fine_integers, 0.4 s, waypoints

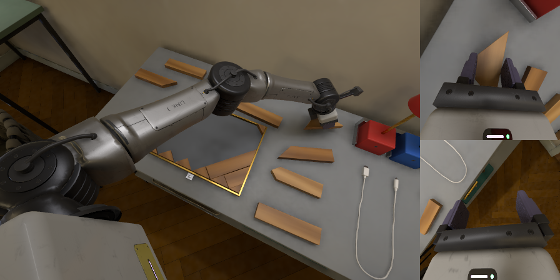R 415 -385 166, 48 -7 -88, -16 -99 0, 94. L 772 124 59, 47 -28 -84, -52 -86 0, 48. Base. Head 56 63. Camera 195 51 651, 25 37 -89, 83 -56 0
41511,-38533,16597,29981,-2477,7706,9400,77243,12404,5865,27710,-7723,8190,4788,0,0,0,9743,11061

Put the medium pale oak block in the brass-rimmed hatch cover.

41518,-38472,16576,29981,-2481,7704,9400,70338,15995,9005,25049,-12472,7321,3793,16,4,2,9739,11061
